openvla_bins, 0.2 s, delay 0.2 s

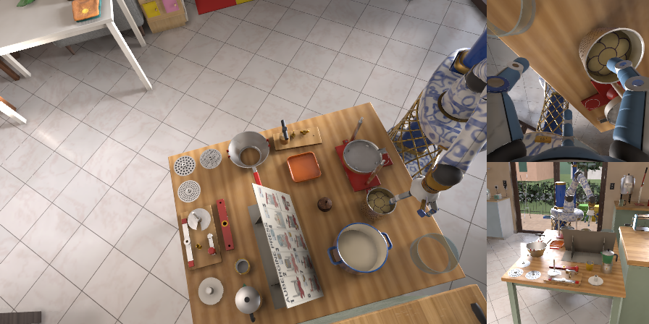R 622 136 1091, 11 41 91, -60 -70 39, 129, tips 0 -72 147, 63 37 146, -63 37 146. Base. Camera 1264, -11 -42 -90

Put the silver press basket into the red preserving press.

107 130 138 128 128 128 231 128 128 128 128 128 128 128 128 128 128 128 128
